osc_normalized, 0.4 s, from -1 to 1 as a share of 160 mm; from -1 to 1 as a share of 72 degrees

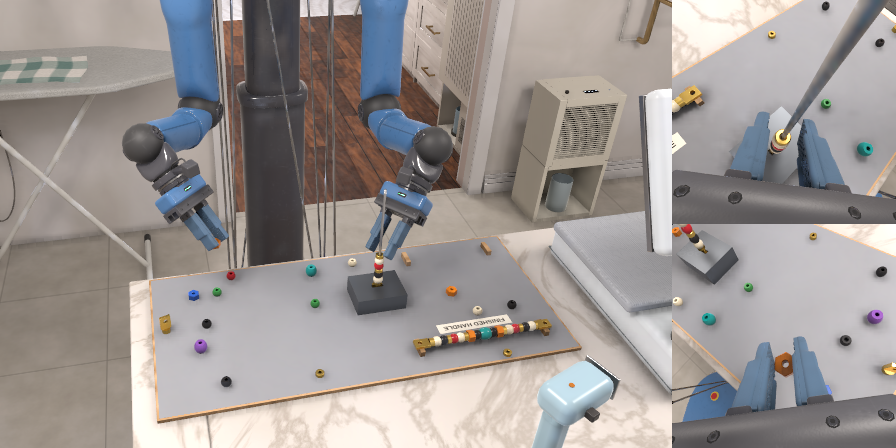R 421 -208 140, 49 50 -72, 72 -70 0, 21. L 507 96 134, 44 -56 -71, -79 -61 0, 30. Base. Camera 1511 -282 921, -79 23 -57, 25 97 3

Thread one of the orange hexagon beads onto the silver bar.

[0.119, 0.501, 0.314, 0.002, -0.004, 0.053, 0.69, -0.095, 0.322, -0.034, 0.001, 0.000, 0.021, 0.36, 0.000, 0.000, 0.000]
